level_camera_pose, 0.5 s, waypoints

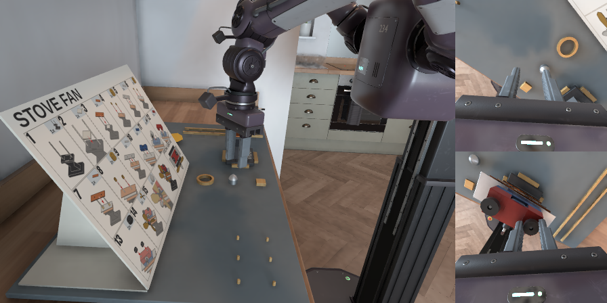R 55 177 823, 0 100 0, -54 0 84, 25. L 33 281 598, -1 100 0, -58 0 82, 36. Base. Camera 381, 2 40 91, 100 -5 0
R514544456500600500446500584025 L508570400499600500442500582036 B500500500

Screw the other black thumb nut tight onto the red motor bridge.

R514545456500600500553500585013
